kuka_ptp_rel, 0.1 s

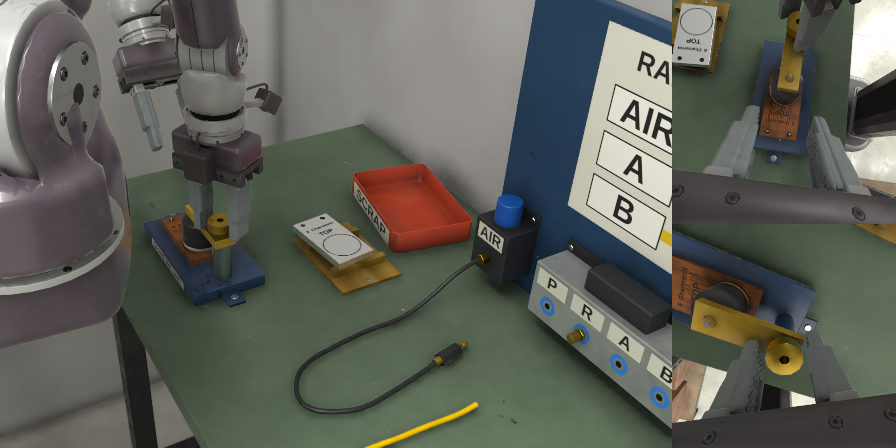R joints -53 47 22 95 0 16 -164, 293 117 879, 0 0 -100, 60 -80 0, 41. L joints 45 41 25 115 51 38 -1, 284 262 929, 6 -61 -79, -100 -8 -1, 45. Torso joints 798. Base. Camera 44 -677 1424, 38 74 -55, 90 -44 3

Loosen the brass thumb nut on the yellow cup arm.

; hold
